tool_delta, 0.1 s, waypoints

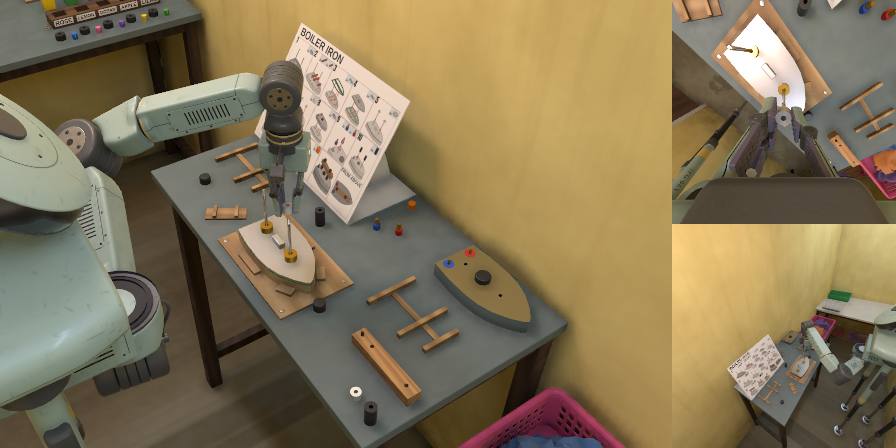R -87 840 998, 0 100 1, 99 0 -13, 18. Base. Camera 1023, 0 67 75, 100 0 0

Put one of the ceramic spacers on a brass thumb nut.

R500500526500500500498 B500499500
